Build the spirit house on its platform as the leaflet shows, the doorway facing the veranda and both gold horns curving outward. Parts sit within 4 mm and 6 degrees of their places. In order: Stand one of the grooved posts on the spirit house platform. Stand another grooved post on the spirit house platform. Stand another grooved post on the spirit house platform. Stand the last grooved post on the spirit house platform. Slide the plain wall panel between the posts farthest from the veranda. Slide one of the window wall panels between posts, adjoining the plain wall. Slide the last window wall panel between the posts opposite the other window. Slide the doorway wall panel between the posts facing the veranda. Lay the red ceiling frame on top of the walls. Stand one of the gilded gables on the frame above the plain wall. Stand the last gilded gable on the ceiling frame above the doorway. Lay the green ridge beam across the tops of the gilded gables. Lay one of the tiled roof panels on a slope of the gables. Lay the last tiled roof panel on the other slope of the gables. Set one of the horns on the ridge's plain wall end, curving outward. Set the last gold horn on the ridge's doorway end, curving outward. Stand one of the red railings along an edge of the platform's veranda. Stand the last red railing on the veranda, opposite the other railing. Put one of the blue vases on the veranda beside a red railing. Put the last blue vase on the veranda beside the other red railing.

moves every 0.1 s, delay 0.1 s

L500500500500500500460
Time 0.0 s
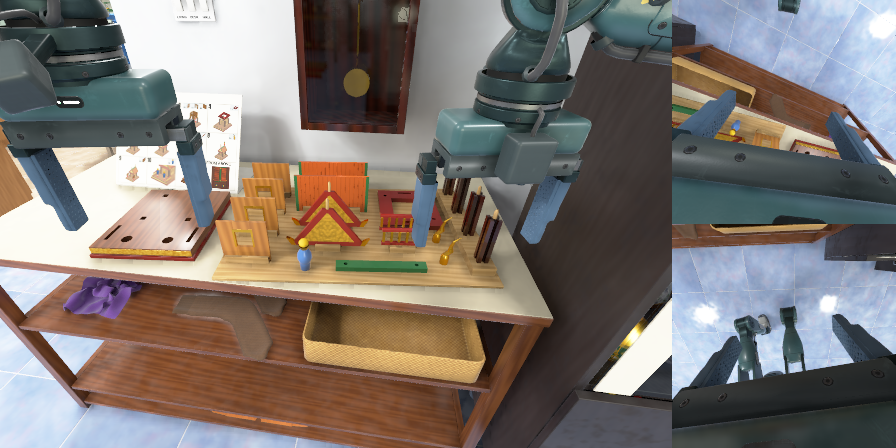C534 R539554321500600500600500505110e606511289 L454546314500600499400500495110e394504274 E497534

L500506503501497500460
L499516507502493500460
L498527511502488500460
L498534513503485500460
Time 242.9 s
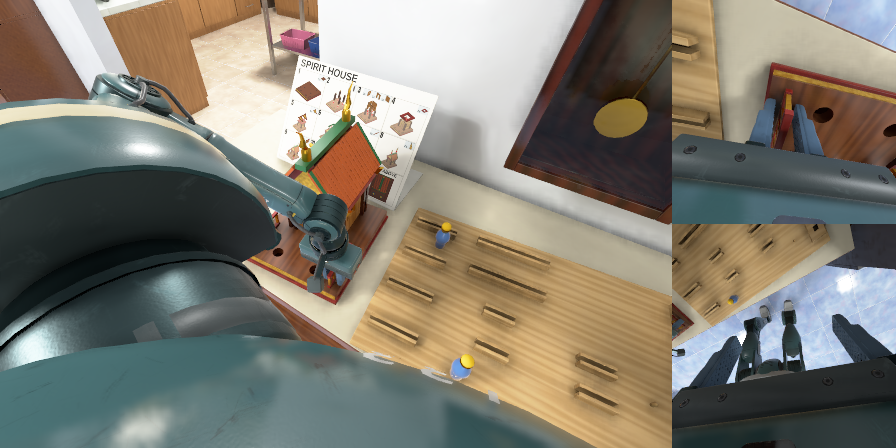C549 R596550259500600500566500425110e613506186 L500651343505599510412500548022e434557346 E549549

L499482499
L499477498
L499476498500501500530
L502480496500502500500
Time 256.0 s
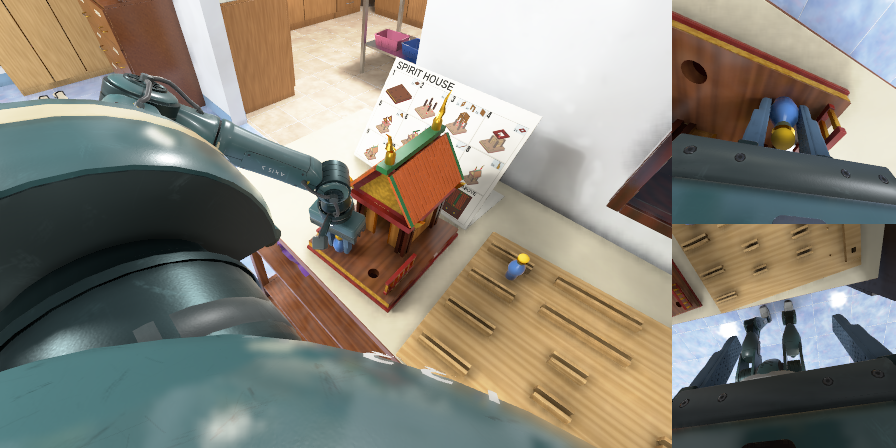C549 R596549259500600500566500425110e613506187 L503651364507599510417500555031e437558347 E549549

hold
hold
hold
L500497500
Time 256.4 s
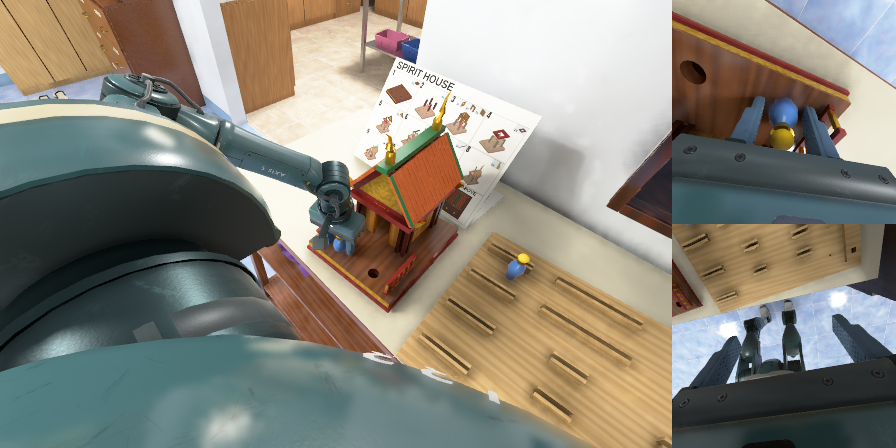C549 R596549259500600500566500425110e613506186 L503651364507599510417500555046e437558347 E549549

L500490499
L499480498
L498470497
L497464495500500500506
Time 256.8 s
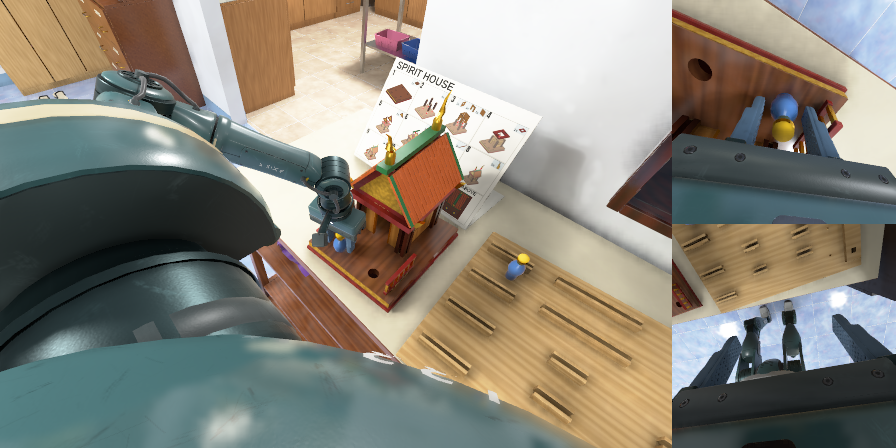C549 R596549259500600500566500425110e613506186 L503646363507599510417500555046e434554346 E549549

L497461492
L497458488
L498452484500501500500
L498448481
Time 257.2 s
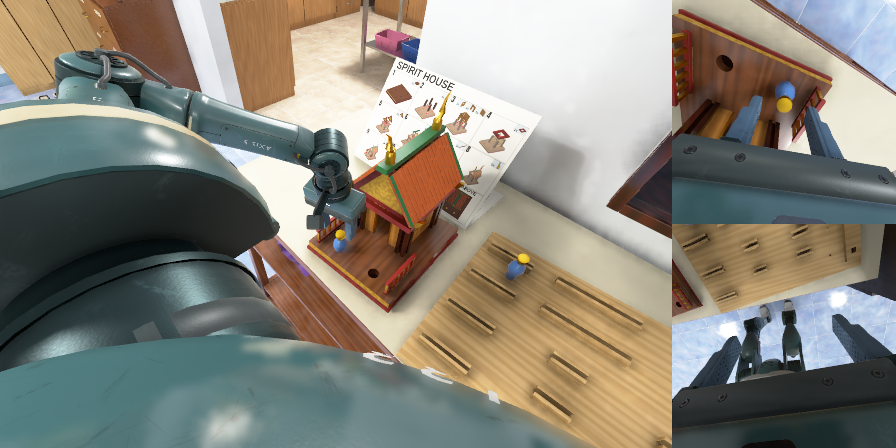C549 R596549259500600500566500425110e613506186 L502629359507599511417500556052e428547344 E549549

L498447480500503500500
L500450481500504499500
L505455482500504499500
L511460483501503500500
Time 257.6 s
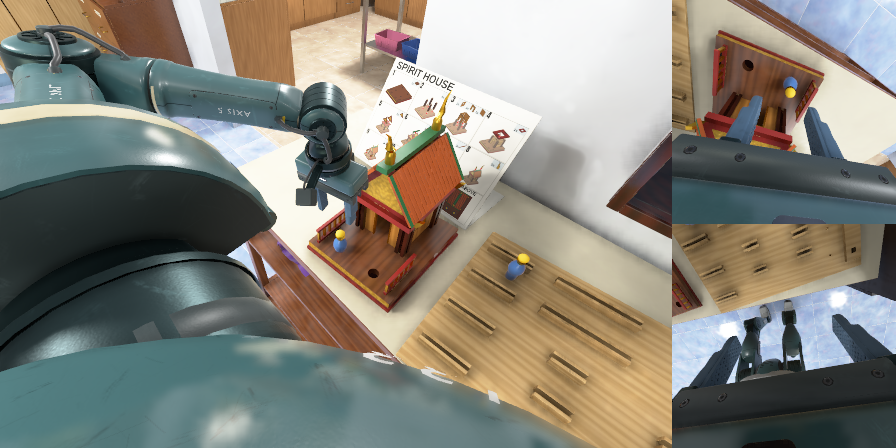C549 R596549259500600500566500425110e613506187 L501607351509599511419500559052e423542341 E549549

L517466484501503500500
L523471485500503499500
L529476485500503499500
L534481486500503500500e539505520
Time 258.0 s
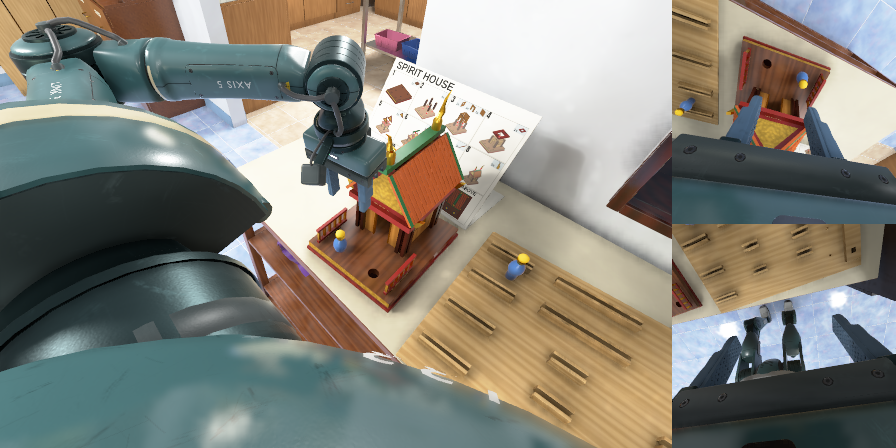C549 R596549259500600500566500425110e613506187 L509593345510599512422500563052e431544346 E549549

L541487488501504500500e547506520
L546492489501504499500
L553497487501504499500
L558499488501504499500
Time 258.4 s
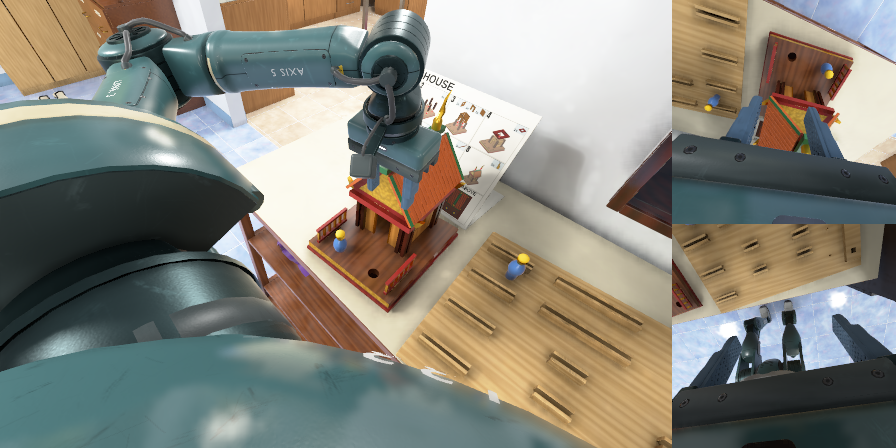C549 R596550259500600500566500425110e613506187 L527589340511599513426500567052e453548354 E549549

L560502489501505498500
L558506492501505498500
L555511495501504498500
L552516498502504499500
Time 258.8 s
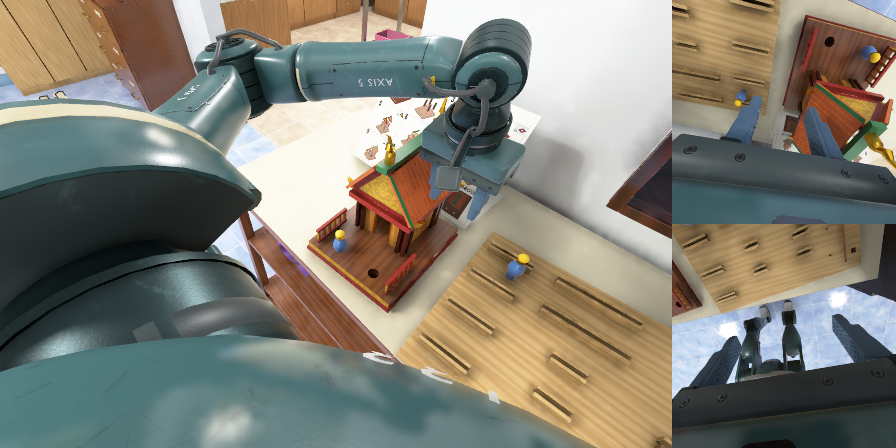C549 R596550259500600500566500425110e613506187 L551590336514598513430500571052e478551354 E549549

L548522501502504499500
L545527504501504498500
L542533508501504498500
L539538511501505498500
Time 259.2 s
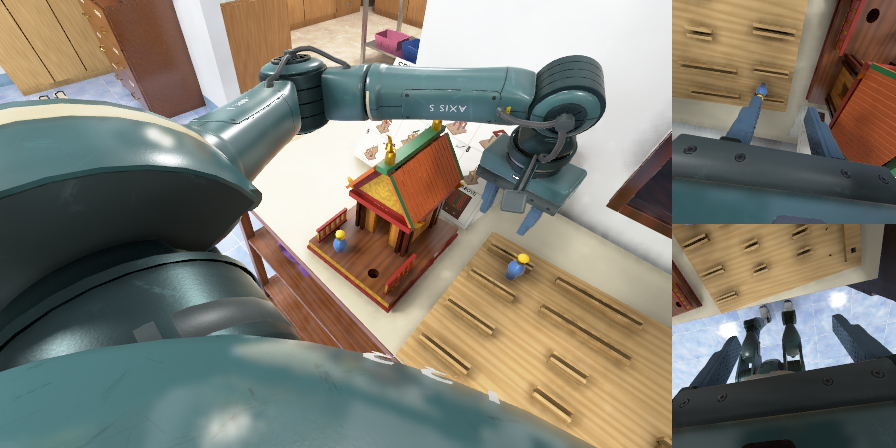C549 R596550259500600500566500425110e613506187 L571599337515598514434500575052e493555350 E549549

L538543514501505498500
L536547516501504498500
L532546516502503498500
L527543514501502498500
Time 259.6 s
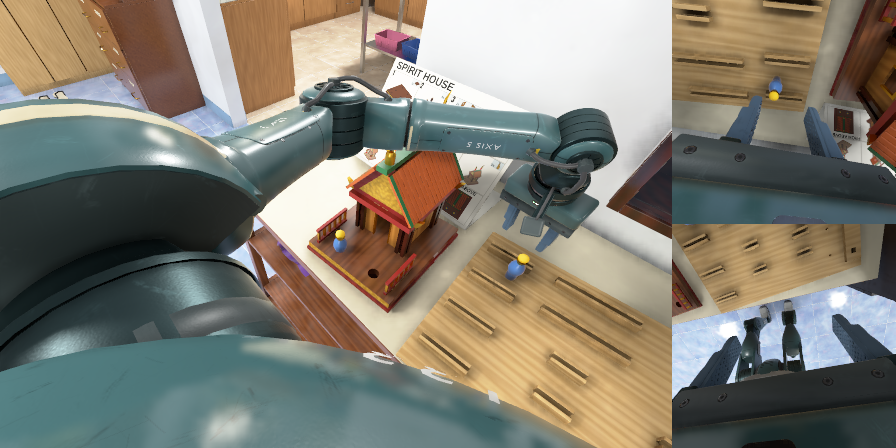C549 R596550259500600500566500425110e613506186 L587617342518598513439500579052e505562343 E549549

L521538512
L516533510
L510528507
L505521505
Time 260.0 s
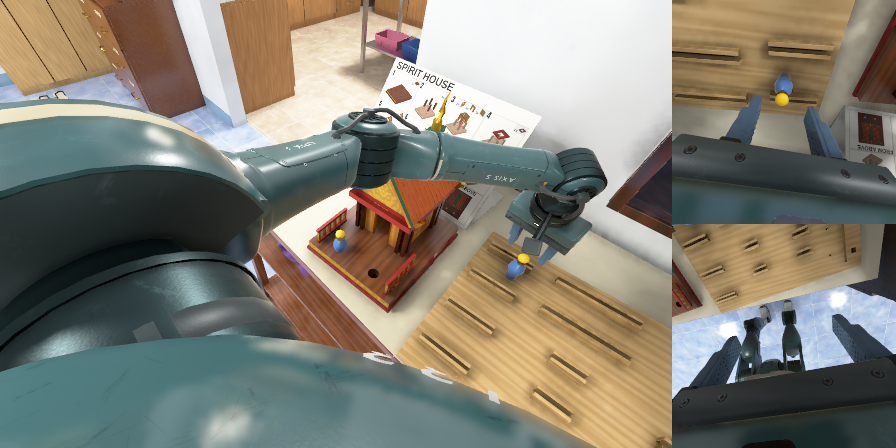C549 R596550259500600500566500425110e613506186 L596632346519597514440501580052e512567336 E549549

L501512503
L500504502
hold
hold
